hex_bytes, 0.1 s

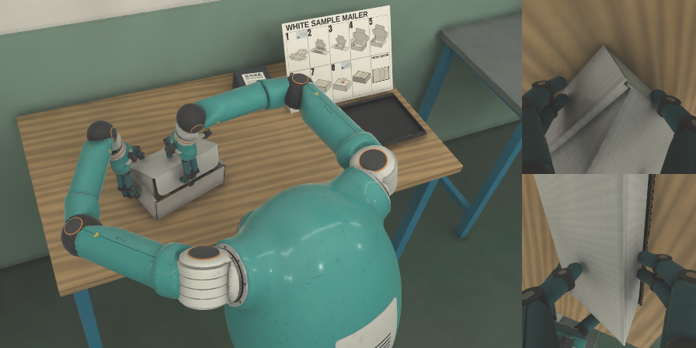R -120 1193 1071, -17 96 20, 62 26 -74, 66, tips 0 -41 145, 12 41 146, -12 42 147. L -237 1264 1081, 29 93 24, 10 -28 96, 101, tips 0 60 145, 12 -58 146, -12 -58 146. Base. Camera 2123, 7 75 66, 100 -10 0

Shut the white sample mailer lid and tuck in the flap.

8027F381E8508087FC82B800800800800800800800800800800800800800800800390800800800800800800800800800800800800
